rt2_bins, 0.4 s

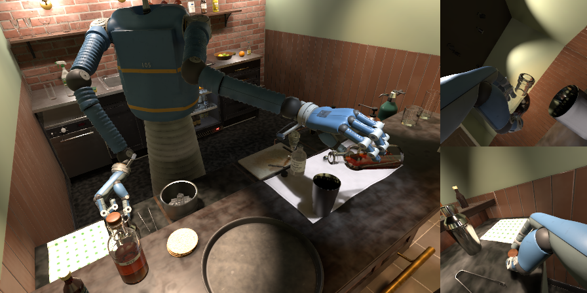R 800 84 907, 50 53 -68, 78 -61 10, 15, tips 27 45 198, 28 101 200, 11 71 104, -19 67 93. L 702 1025 1268, 28 74 -61, -62 -35 -70, 69, tips 26 -27 198, 37 -121 200, 8 -123 200, -22 -114 193. Camera 1479 758 1778, -81 -22 -54, -23 97 -6

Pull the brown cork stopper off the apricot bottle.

0 128 128 131 128 128 128 254 128 128 128 128 128 128 128 128 128 128 128 128 128 127 127 128 128 128 164 128 128 128 128 128 128 128 128 128 128 125 128
